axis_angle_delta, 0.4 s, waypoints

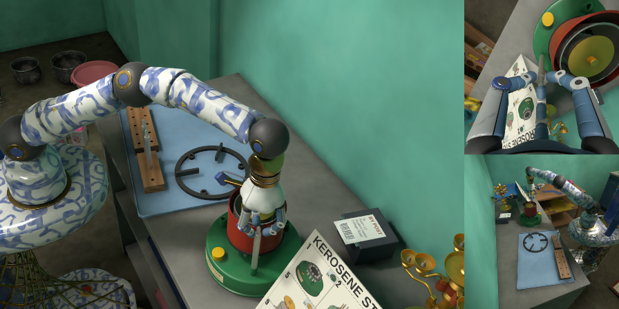R 541 -348 236, -1 -2 -100, 91 41 -1, 19, tips 0 -18 147, 15 8 146, -16 8 147. Base. Camera 284 -960 1052, 22 70 -68, 96 -26 4

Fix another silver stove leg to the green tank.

position: -0.5 1.3 3.8; rotation: 0.27 -0.52 -0.81 0.9; thumb: 0.0 -0.1 0.0; index: 0.1 0.0 0.0; middle: -0.1 0.0 0.0
base: 0.0 0.0 0.0
